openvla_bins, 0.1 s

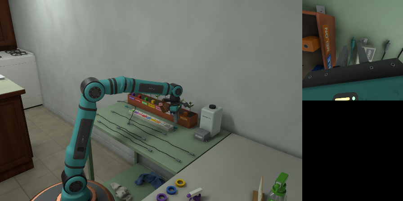R 178 139 1668, 9 93 35, -42 35 -84, 25. Base. Camera 816, 1 -93 -37

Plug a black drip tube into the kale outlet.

128 134 130 128 130 129 58 128 128 128
